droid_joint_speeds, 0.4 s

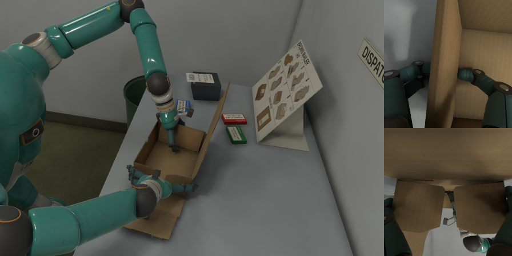R joints 115 76 -99 108 -20 23 11, 537 -50 840, 14 85 -51, -99 16 -1, 126, tips 0 -94 133, 12 93 134, -12 102 129. L joints 143 65 -121 113 -98 49 -16, 569 152 809, 37 -6 -93, -11 -99 1, 26, tips 0 23 130, 12 -20 130, -12 -20 130. Torso joints 337. Base. Camera 579 -760 1537, 2 81 -58, 99 6 12

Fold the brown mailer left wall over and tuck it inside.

[0.00, 0.01, 0.00, 0.01, 0.00, 0.00, 0.00, 0.00, 0.000, 0.000, 0.000, 0.000, 0.000, 0.000, 0.000, 0.005, -0.005, 0.00, 0.00, 0.00, 0.00, 0.00, 0.00, 0.00, 0.83, 0.000, 0.000, 0.000, 0.000, -0.001, 0.003, 0.000, -0.002, 0.000, 0.000, 0.000, 0.000, 0.000]
